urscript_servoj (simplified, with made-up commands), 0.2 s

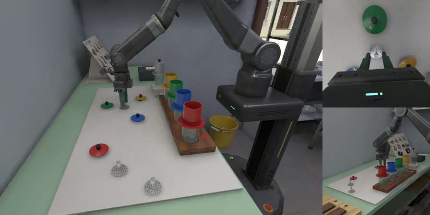R joints 0 60 67 0 53 15, 666 -68 40, 0 0 -100, -25 -97 0, 34. Torso joints 481. Base. Camera 620 716 409, -15 -87 -46, -99 16 1
servoj([0.0033, 1.0441, 1.1720, -0.0032, 0.9224, 0.2549])
rq_move(176)
set_torso([0.481])
set_base([0.000, 0.000, 0.0000])

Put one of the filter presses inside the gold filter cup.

servoj([0.0070, 1.0466, 1.1639, 0.0079, 0.9301, 0.2446])
rq_move(239)
set_base([0.000, 0.000, 0.0003])
